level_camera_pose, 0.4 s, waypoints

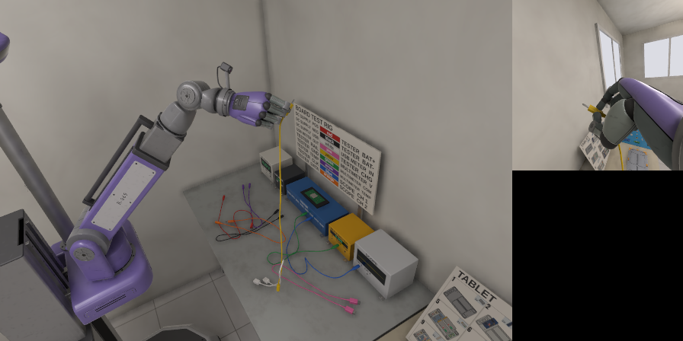R 40 328 689, 82 53 20, 45 -39 -81, 0, tips 18 38 105, 19 57 104, 7 33 70, -8 28 65, -17 31 57. Base. Camera 1098, -7 57 82, 99 12 0
R510582422582553520545461419000t500500500i500500500m500500500r500500500l500500500 B500500500

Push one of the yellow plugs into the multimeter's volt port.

R516565420587546519541457419000t502521480i504483489r500500499l500500501 B500499500
